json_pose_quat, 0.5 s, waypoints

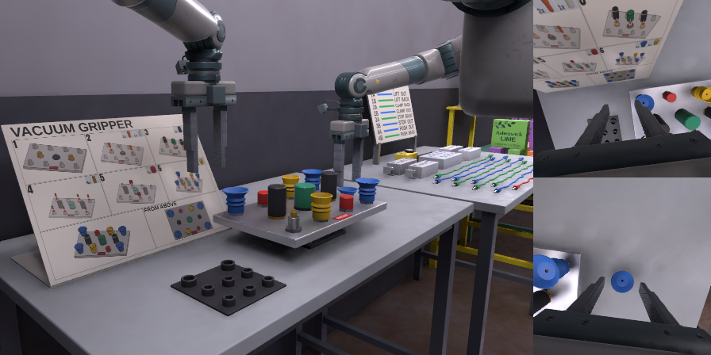R 527 -243 75, 0 -1 -100, 0 -100 1, 80. L 568 231 177, 0 0 -100, 1 -100 0, 59. Base. Camera -118 797 340, 66 -72 -21, -74 -68 0
{"right": {"position": [0.527, -0.243, 0.075], "rotation": [0.003, 1.000, 0.001, 0.000], "gripper": 0.080}, "left": {"position": [0.568, 0.231, 0.177], "rotation": [0.001, -1.000, -0.003, 0.001], "gripper": 0.059}, "base": [0.000, 0.000, 0.000]}

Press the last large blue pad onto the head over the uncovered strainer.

{"right": {"position": [0.527, -0.243, 0.035]}, "left": {"position": [0.568, 0.230, 0.177]}}
